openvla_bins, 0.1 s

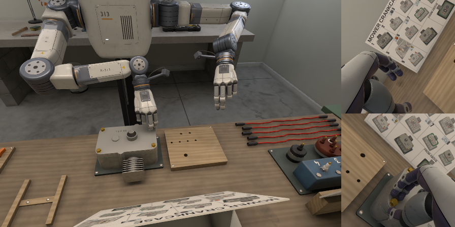R -78 39 719, -2 79 61, 30 58 -75, 18, tips 15 30 125, 24 63 125, 7 64 125, -10 40 66, -21 39 59. L 185 -39 666, 12 92 37, 28 -39 88, 50, tips 15 -15 124, 24 -79 126, 6 -79 125, -10 -40 66, -21 -39 60. Base. Camera 604, 3 -77 -63

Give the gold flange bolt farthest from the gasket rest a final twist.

128 127 127 128 128 128 48 128 128 128 128 128 128 128 127 128 128 128 128 128 128 128 128 128 128 128 128 128 132 128 128 128 128 128 128 128 128 128 128 128 128 128 128 128 128 128 128
